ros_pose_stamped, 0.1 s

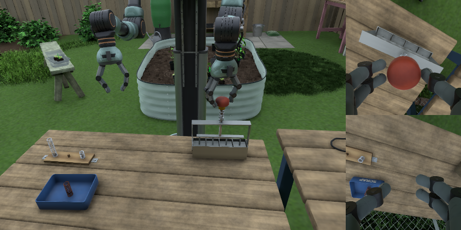R 586 -200 268, 24 12 -96, -39 92 2, 36, tips 0 -27 146, 12 26 146, -12 26 146. L 598 194 241, 0 0 -100, -46 89 0, 49, tips 0 34 145, 12 -33 146, -12 -33 146. Base. Camera 1347 177 618, -84 -18 -50, -18 98 -4
right_pose: {position: {x: 0.5858, y: -0.2003, z: 0.2680}, orientation: {x: -0.196, y: 0.971, z: 0.034, w: 0.129}}
right_gripper: {position: 0.0357}
right_thumb: {thumb_x: 0.0000, thumb_y: -0.0270, thumb_z: 0.1458}
right_index: {index_x: 0.0115, index_y: 0.0258, index_z: 0.1465}
right_middle: {middle_x: -0.0115, middle_y: 0.0258, middle_z: 0.1463}
left_pose: {position: {x: 0.5976, y: 0.1942, z: 0.2412}, orientation: {x: 0.237, y: -0.971, z: -0.001, w: 0.002}}
left_gripper: {position: 0.0493}
left_thumb: {thumb_x: 0.0000, thumb_y: 0.0338, thumb_z: 0.1454}
left_index: {index_x: 0.0115, index_y: -0.0326, index_z: 0.1464}
left_middle: {middle_x: -0.0115, middle_y: -0.0326, middle_z: 0.1464}
base: {forward: 0.0000, left: 0.0000, turn_left: 0.000}

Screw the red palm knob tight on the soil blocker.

right_pose: {position: {x: 0.5857, y: -0.2001, z: 0.2681}, orientation: {x: -0.196, y: 0.971, z: 0.034, w: 0.129}}
right_gripper: {position: 0.0361}
right_thumb: {thumb_x: 0.0000, thumb_y: -0.0276, thumb_z: 0.1457}
right_index: {index_x: 0.0115, index_y: 0.0256, index_z: 0.1464}
right_middle: {middle_x: -0.0115, middle_y: 0.0259, middle_z: 0.1463}
left_pose: {position: {x: 0.5972, y: 0.1951, z: 0.2409}, orientation: {x: 0.471, y: -0.882, z: -0.001, w: 0.003}}
left_gripper: {position: 0.0496}
left_thumb: {thumb_x: 0.0000, thumb_y: 0.0344, thumb_z: 0.1455}
left_middle: {middle_x: -0.0115, middle_y: -0.0325, middle_z: 0.1464}
